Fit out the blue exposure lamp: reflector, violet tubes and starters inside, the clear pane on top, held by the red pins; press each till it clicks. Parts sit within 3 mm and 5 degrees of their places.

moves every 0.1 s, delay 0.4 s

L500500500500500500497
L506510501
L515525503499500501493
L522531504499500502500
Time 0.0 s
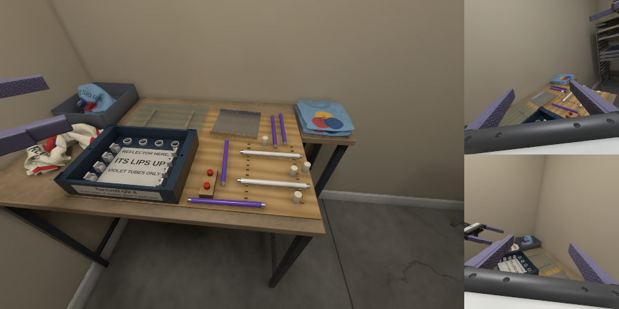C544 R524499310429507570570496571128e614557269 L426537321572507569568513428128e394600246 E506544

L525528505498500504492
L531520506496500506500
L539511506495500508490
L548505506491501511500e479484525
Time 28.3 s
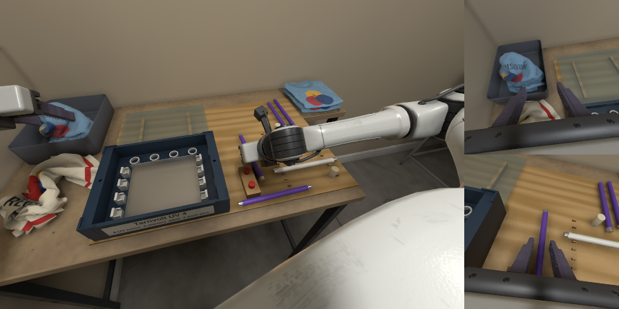C547 R512614359482576563596499529015e598546318 L380574353484571569597500523070e392567244 E472547

R499486500
R497470499500498500500
R487460496500492498500
R475457494500485496500
R464463491501478495500e489484509
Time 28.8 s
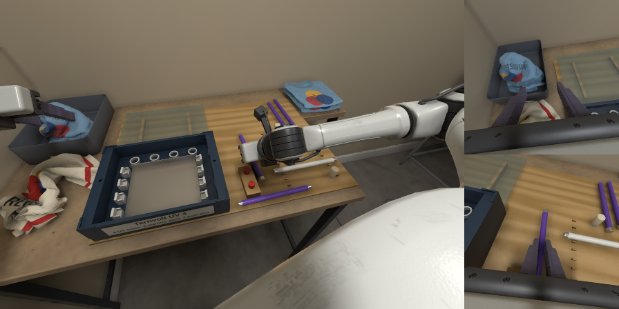C547 R512610359481576563596500529014e598545318 L380574353484571569597500523070e392567244 E472547

R458473489502473494500e484485511
R455482488503471494500e481489512
R453487488503470495500
R453490488504470495500
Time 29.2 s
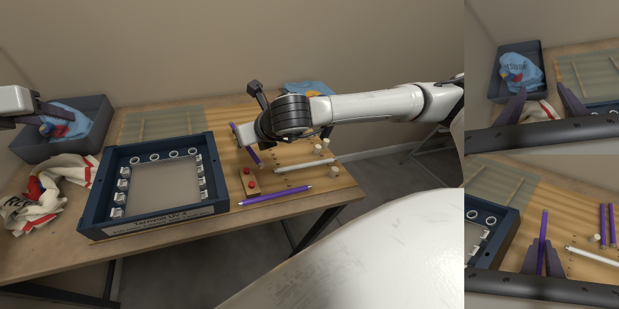C547 R500594356470577557585493553014e596540320 L380575353484571569597500523070e392568244 E472547

R454494487505470496500
R454497486506470497500
R455499486506470497500e476497509 Le500500500
R455503486506470498500e474498509
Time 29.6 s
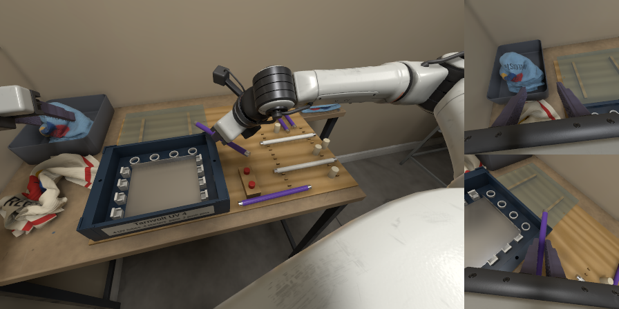C547 R482588352456578546557485581014e587536325 L380574353484571569597500523070e392567244 E472547

R455506487507471499500e473501508 Le501502500
R457512486507471500500
R460518487506473500500
R472523491504482501500
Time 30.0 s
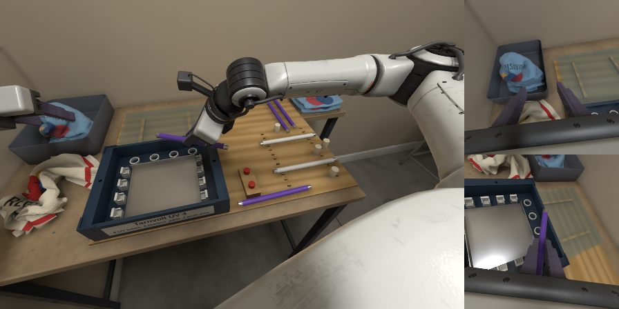C547 R462588346443577529516475596014e576535329 L380575353484571569597500523070e392568244 E472547

R486526495503490501500
R496518498
hold
hold
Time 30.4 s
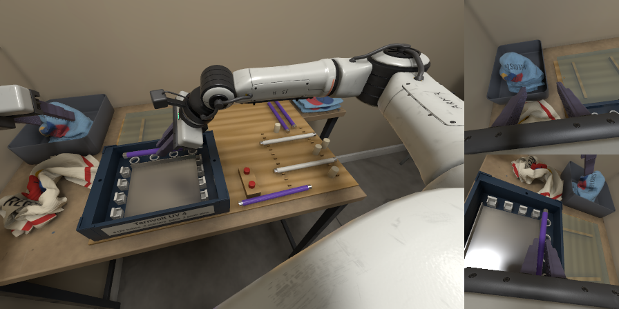C547 R446595340435575513480467592014e564538332 L380574353484571569597500523070e392568244 E472547

hold
R501504500
R500508500
R499508500
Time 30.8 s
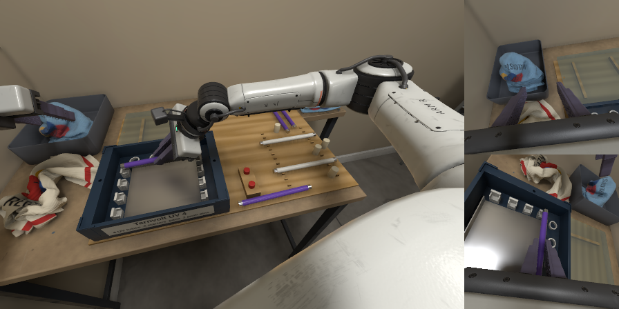C547 R444599340434574512477466591014e563541332 L380574353484571569597500523070e392568244 E472547

R498505499
R499505499
R500506500499500502500
R500506500499500503500
R500506500499500504500
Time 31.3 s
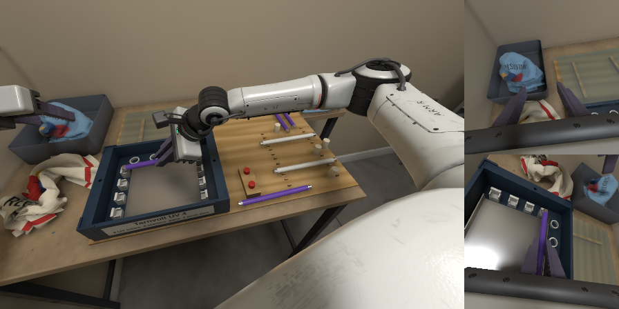C547 R444602340434574512477466591014e563542332 L380574353484571569597500523070e392568244 E472547

R500507500
R500509500
R500512500
R500516500
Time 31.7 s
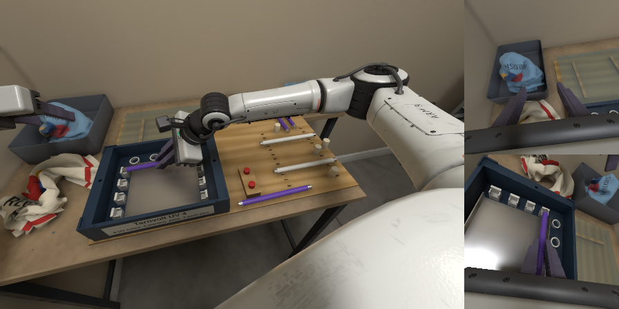C547 R444605340432573511478466592014e565545331 L380574353484571569597500523070e392568244 E472547

hold
hold
R501509500e497497501
R501502500498500497510
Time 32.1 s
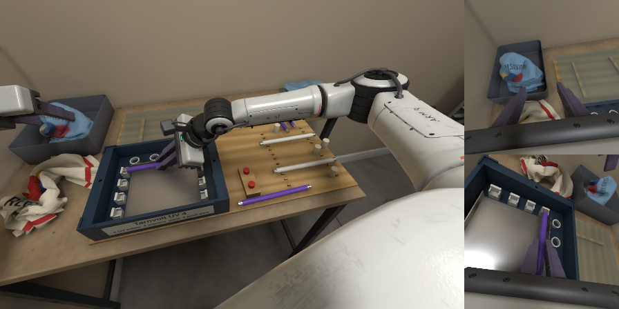C546 R444605340430570511479465591014e565546331 L380574353484571569597500523070e392568244 E472547

R501500500499500498509
hold
hold
hold
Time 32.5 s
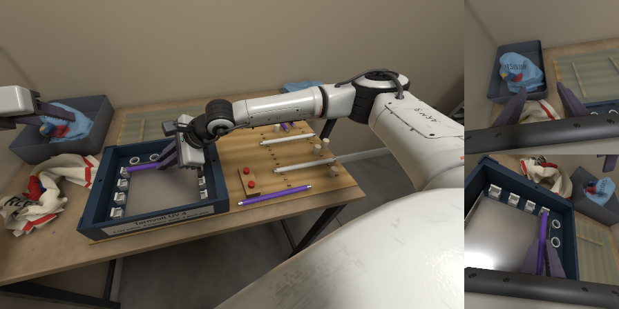C547 R444605340430570511479465591014e565545331 L380574353484571569597500523070e392568244 E472547

hold
hold
hold
hold
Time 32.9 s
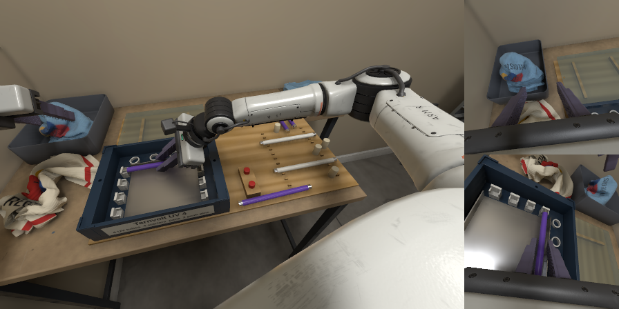C547 R444605340430571511479466592024e565545331 L380574353484571569597500523070e392567244 E472547

hold
R501484501
R504468504499502500500
R515459512498507500500
R527459521497512500500
R537465529496517500500
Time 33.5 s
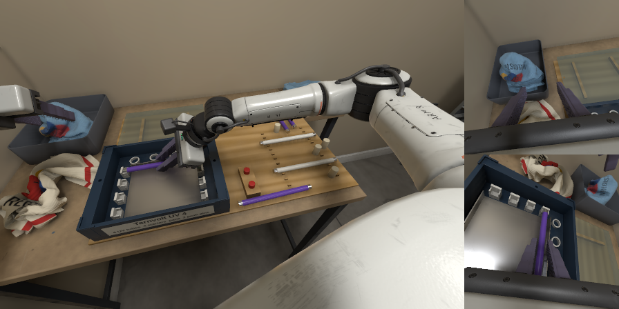C547 R445600340431571511479466592023e566544331 L380574353484571569597500523070e392568244 E472547

R543474534495520501500e533487490
R546482537495521502500e534490488 Le499498499
R547487537495521502500
R548491537495521502500
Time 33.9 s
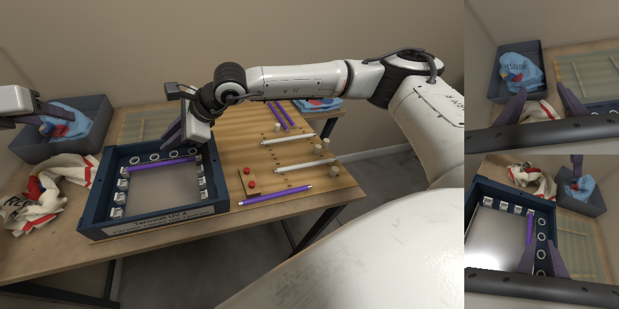C547 R455586348433572519495470595023e575536329 L380574353484571569597500523070e392568244 E472547

R548492538496522503500
R549495538497522503500
R549498537497522503500
R549500538497522504500
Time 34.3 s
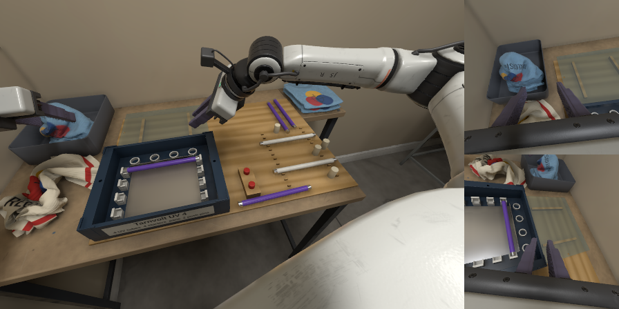C547 R478579366440572536530479593023e590534323 L380574353484571569597500523070e392568244 E472547

R549502538497522505500e517500486
R550504538498522505500e516499487
R550505537499522504500
R550508536499522504500
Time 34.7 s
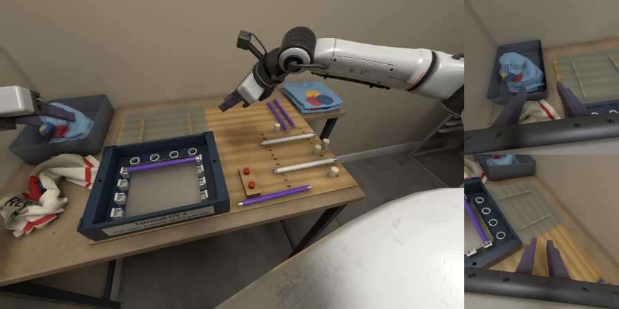C547 R497578381449571549557485581023e600535317 L380574353484571569597500523070e392568244 E472547

R549512536499522505500
R548516536500521505500
R547521534501520504500
R542531530501518504500
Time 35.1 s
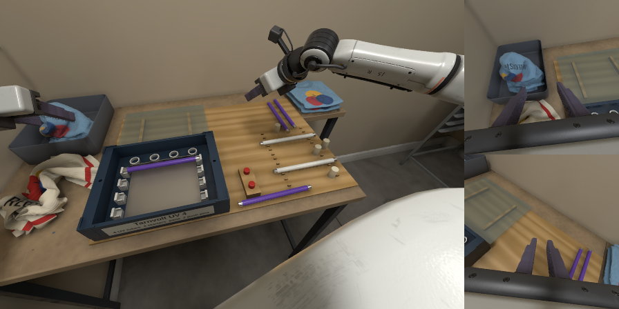C547 R519581397463569562581492558023e606536312 L380574353484571569597500523070e392567244 E472547

R534539524501515503500
R520541515501509502500
R508536506501504501500e495507504
R502522501e497501503
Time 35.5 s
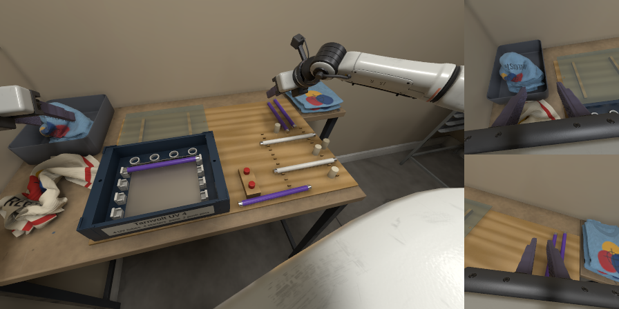C547 R539590412478567571595498531023e607539311 L380574353484571569597500523070e392567244 E472547

Re499499501
hold
hold
R500509500
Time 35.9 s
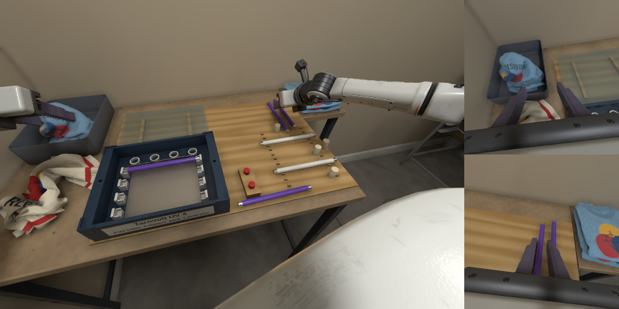C547 R545605416483566573597500523023e606541312 L380574353484571569597500523070e392567244 E472547

R500518500
R500521500
R500518500500501500500
R500511499
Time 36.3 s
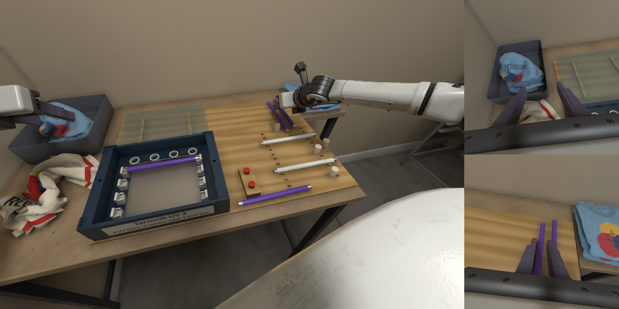C547 R545607416483566573597500523023e605542312 L380574353484571569597500523070e392567244 E472547

hold
R500500500
R500500500500500500476
hold
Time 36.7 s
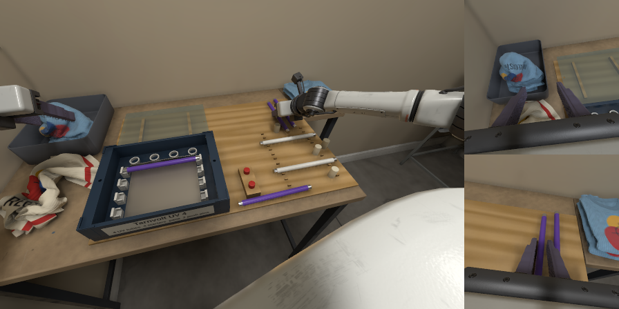C547 R545614415483566574598500522023e604544313 L380574353484571569597500523070e392567244 E472547

hold
hold
hold
hold
hold
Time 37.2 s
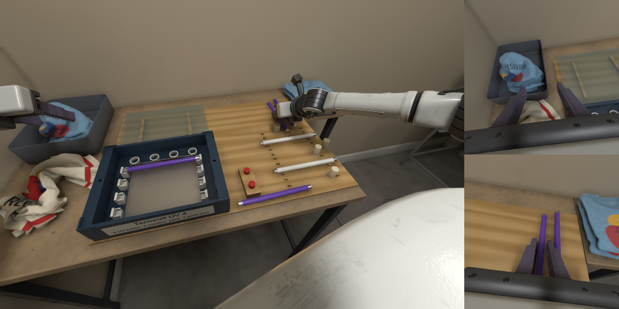C547 R545613415483566574598500522014e604544313 L380574353484571569597500523070e392567244 E472547

hold
R498485499500499499500
R494471496500497499500
R480464485499491499500
R467466473499486499500
R457473465500481499500
R453481461500479499500
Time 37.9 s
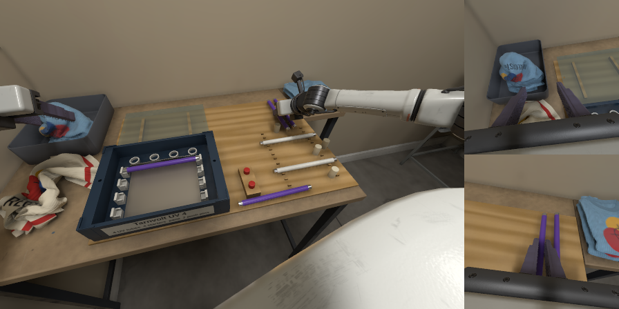C547 R544607415482566573597499524014e605542312 L380574353484571569597500523070e392567244 E472547

R450486459500477499500
R449489458500477498500e499493503
R449492457500477498500
R450494457500477498500
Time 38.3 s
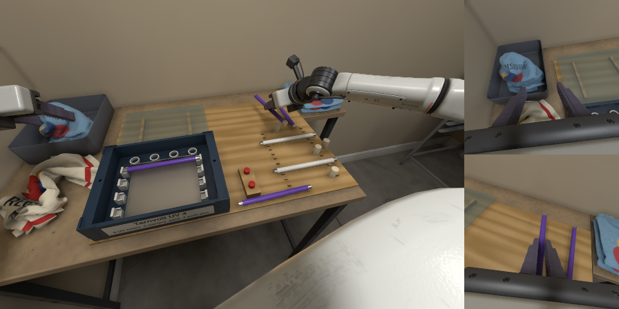C547 R527595401465567566588497548014e608539310 L380574353484571569597500523070e392567244 E472547

R450496457500477499500
R450497457501477499500
R450498456501477499500
R451498455501477499500e480497516
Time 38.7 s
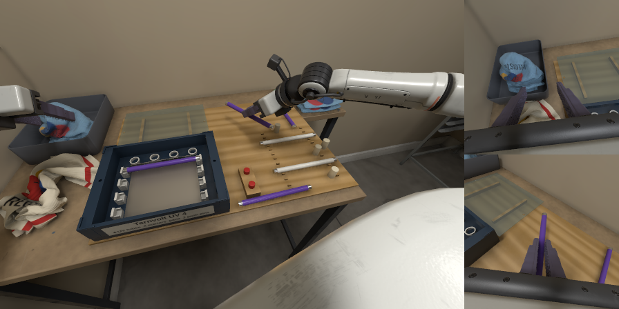C547 R505592382447568551566495575014e606538312 L380574353484571569597500523070e392567244 E472547

R452500455501477499500
R452501456501477499500
R452503456501477499500
R453505456501477500500
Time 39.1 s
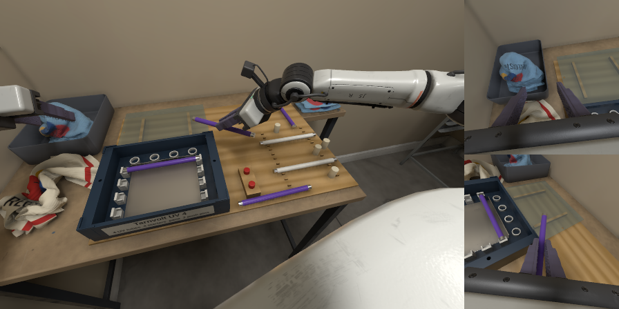C547 R480590360433568529532492594014e598538318 L380574353484571569597500523070e392567244 E472547

R454508456501477500500e462504516
R457510459502479500500e461503514
R468516469502485500500
R481519481501491500500
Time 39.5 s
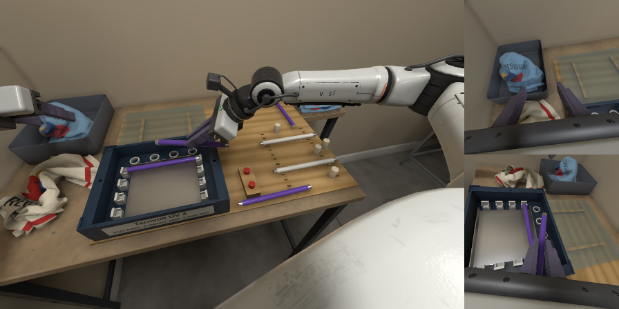C547 R459592341428569505498490599014e584539326 L380574353484571569597500523070e392568244 E472547

R492512492500495500500
R498504498
hold
hold
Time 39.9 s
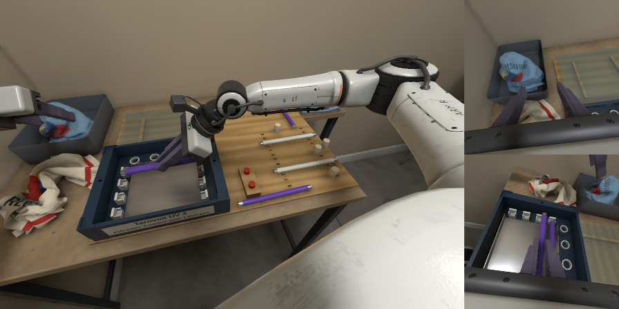C547 R447599329428569492477488597014e570542330 L380574353484571569597500523070e392567244 E472547

R501504501500501501500
R500508501
R499508500
R498505500
